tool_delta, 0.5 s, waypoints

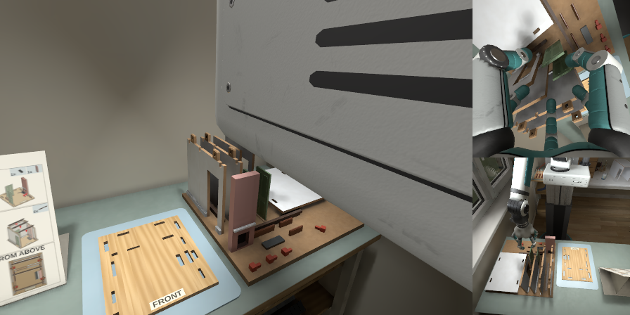R 102 181 651, 3 100 1, -85 3 -53, 79, tips 0 -55 147, 43 -14 147, 26 36 147, -26 36 147, -43 -14 147. Base. Camera 469, 2 36 93, 100 -5 0

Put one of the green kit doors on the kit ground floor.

R499501551500499499466t500521499i485505499m491487500r509487500l515505499 B500500500
